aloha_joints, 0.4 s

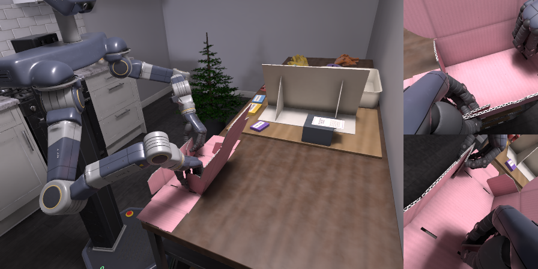R joints 67 49 -67 95 77 -87 -54, 459 -247 35, 6 -3 -100, 35 94 -1, 0, tips 15 39 124, 21 52 126, 4 52 124, -13 51 122, -28 51 109. L joints 28 67 -87 101 59 -63 66, 431 -55 50, -32 -37 -87, -93 31 21, 7, tips 15 -35 124, 21 -57 124, 5 -57 125, -12 -56 122, -28 -55 109. Torso joints 565. Base. Camera 640 -878 587, -16 86 -49, 99 14 -8
[0.492, 1.167, -1.527, 1.767, 1.031, -1.097, 1.152, 0.08, 0.015, -0.035, 0.124, 0.021, -0.057, 0.124, 0.005, -0.057, 0.125, -0.012, -0.056, 0.122, -0.028, -0.055, 0.109, 1.165, 0.863, -1.165, 1.663, 1.339, -1.514, -0.948, 0.00, 0.015, 0.039, 0.124, 0.021, 0.052, 0.126, 0.004, 0.052, 0.124, -0.013, 0.051, 0.122, -0.028, 0.051, 0.109, 0.565, 0.000, 0.000, 0.000]

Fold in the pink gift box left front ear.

[0.492, 1.170, -1.523, 1.753, 1.051, -1.091, 1.121, 0.06, 0.015, -0.037, 0.123, 0.021, -0.058, 0.125, 0.005, -0.057, 0.125, -0.012, -0.055, 0.122, -0.027, -0.055, 0.109, 1.251, 0.784, -1.235, 1.773, 1.222, -1.434, -0.928, 0.00, 0.017, 0.058, 0.116, 0.020, 0.040, 0.120, 0.004, 0.050, 0.123, -0.012, 0.049, 0.121, -0.027, 0.049, 0.109, 0.565, 0.000, 0.000, 0.000]
